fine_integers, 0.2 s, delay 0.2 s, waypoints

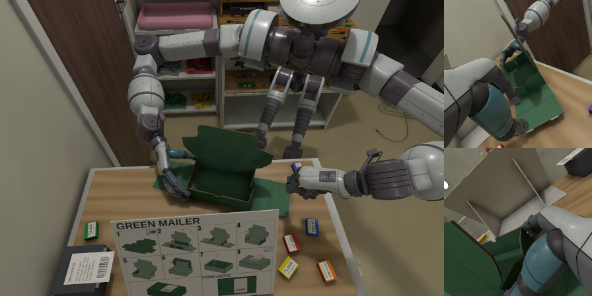R 702 -201 52, -13 93 -34, 99 14 0, 119, tips 22 -15 150, 30 136 150, 6 136 152. L 664 146 126, -1 -19 -98, -15 97 -19, 16, tips 21 -32 153, 23 -84 155, 9 -54 93. Base. Camera 1091 73 818, -56 -24 -79, -40 91 1
70232,-20085,5220,-13398,-15369,-9365,11900,2159,-1510,15011,2992,13614,14971,630,13617,15163,66350,14552,12612,2358,-30939,2958,1602,2128,-3240,15314,2323,-8362,15478,880,-5404,9274,0,0,0

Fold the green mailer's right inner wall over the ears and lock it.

70287,-20116,5228,-13388,-15337,-9318,11539,2146,-947,15122,2956,13102,15112,618,13251,15262,65556,16704,7724,2336,-31040,3496,1598,2089,-3165,15316,2299,-8405,15473,879,-5410,9292,-11,3,7
